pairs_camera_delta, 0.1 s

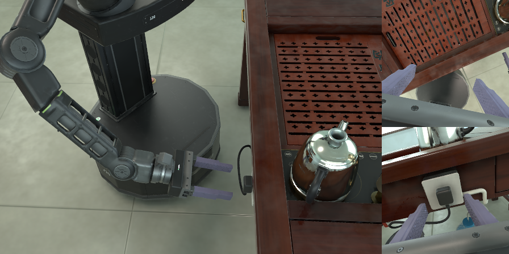R 91 138 973, 97 19 13, -7 77 -64, 70. L 256 -355 881, 3 65 76, -67 58 -46, 110. Camera 1507, -3 -65 -76

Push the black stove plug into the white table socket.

R: position x=-30 y=-4 z=+0 rotation rx=+0.0 ry=+0.0 rz=-0.1 | L: position x=+0 y=+0 z=+0 rotation rx=-0.1 ry=+0.0 rz=+0.0
